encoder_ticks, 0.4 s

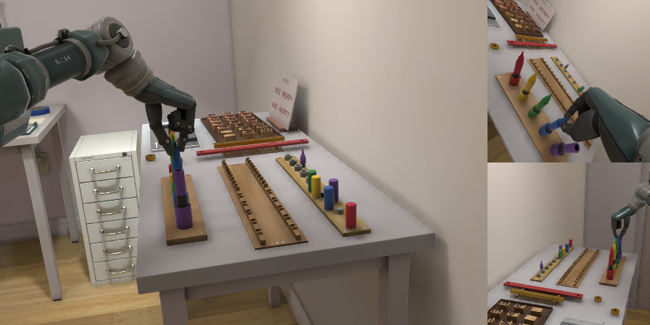R joints 86 67 -77 136 71 -66 40, 429 -108 944, 3 3 -100, 84 54 5, 0, tips 15 37 124, 16 57 125, 6 45 63, -10 43 56, -22 42 51. Torso joints 599. Base. Camera 526 -985 1177, 3 95 -30, 100 -5 -7
3023,2811,1172,3599,2856,1302,2506,0,15,37,124,16,57,125,6,45,63,-10,43,56,-22,42,51,599,0,0,2048

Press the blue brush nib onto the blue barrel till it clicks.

3009,2812,1165,3600,2837,1312,2508,0,15,46,122,17,49,122,6,44,63,-11,42,56,-22,42,51,598,0,0,2048
